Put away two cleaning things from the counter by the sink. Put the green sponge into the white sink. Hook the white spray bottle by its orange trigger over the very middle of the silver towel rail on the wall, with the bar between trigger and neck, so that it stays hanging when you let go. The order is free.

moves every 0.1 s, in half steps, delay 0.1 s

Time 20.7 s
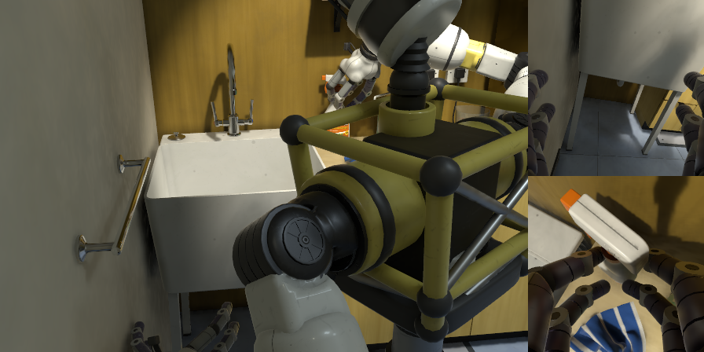C523 R570622723468583546582500558027t529473735i529525735m471521734r471478734e702584640 L445709506504507600597475498202t529617735i529383734m471383734r471617734e529701343

Rt500521491i500475489m500480490r500519491
Rt500523491i500473489m500486494r500514494
Rt500522492
hold
Ri500472489
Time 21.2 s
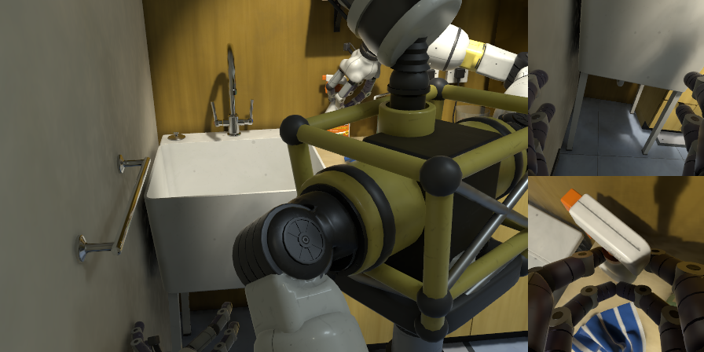C523 R570622723468583546582500558024t530476734i529525734m471510728r471489728e702584640 L445709506504507600597475498202t529617735i529383734m471383734r471617734e529701343

R500498500
R500484498
R499466492500498500500
R495452467500496500500
R494446437502496500500
R493454415502494500500
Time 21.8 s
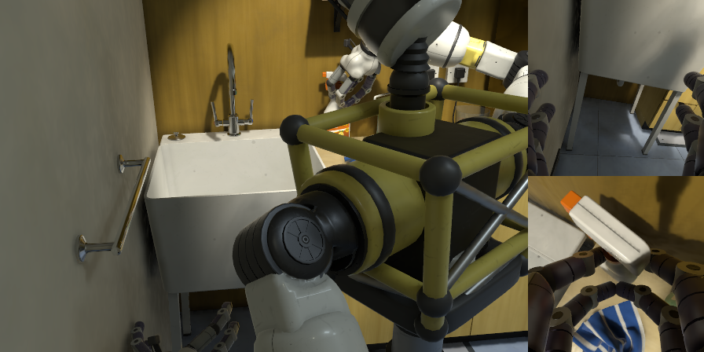C523 R570618720467583545581500559024t529476735i529526734m471510728r471489728e701583640 L445709506504507600597475498202t529617735i529383734m471383734r471617734e529701343

R494466405500490500500
R497478399500486500500e527494484
R501484398500486500500e532498483
R507492394498484500500e534502481
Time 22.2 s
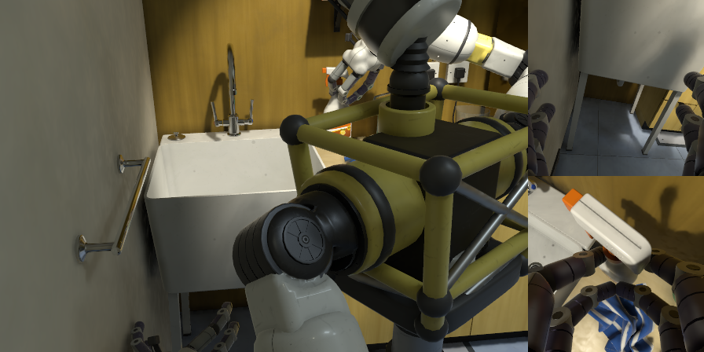C523 R568611701464583544577499564024t529476735i529526734m471510728r471489728e706582637 L445709506504507600597475498202t529617735i529383734m471383734r471617734e529701343

R509496396496484502500e536504479
R509498396496484502500
R510496392496482500500
R509498396496482500500
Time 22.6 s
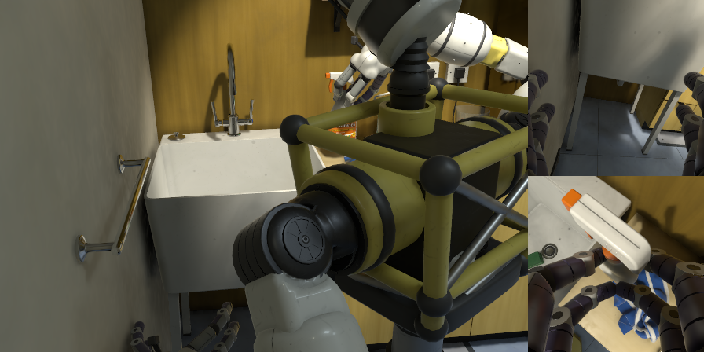C523 R570611678460582540570499572024t529476735i529526734m471510728r471489728e713583633 L445709506504507600597475498202t529617735i529383734m471383734r471617734e529701343

R509500400496482500500
R508500408496484500500
R507502416498486500500
R505512438498490500500
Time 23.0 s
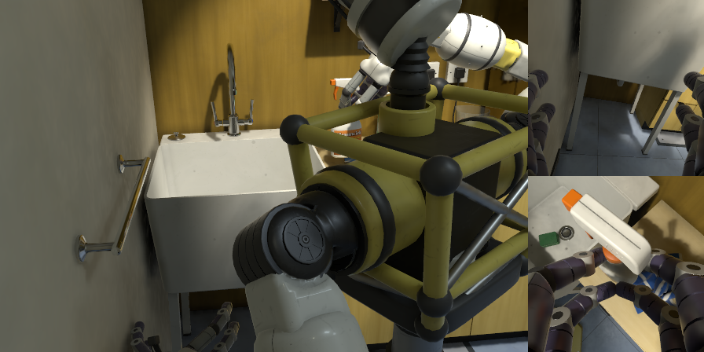C523 R571611656456583535561499579024t529476734i529526734m471510728r471489728e718584629 L445709506504507600597475498202t529617735i529383734m471383734r471617734e529701343

R503522462496494500500
R500530480496494502500
R501532488
R503532494
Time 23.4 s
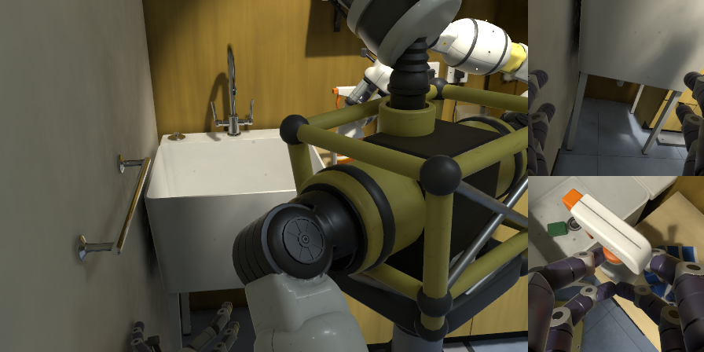C523 R572616647454583532557499582024t529476734i529526734m471510728r471489728e721586628 L445709506504507600597475498202t529617735i529383734m471383734r471617734e529701343

R500528498
R500514498
R502500498
R500500500500500500500
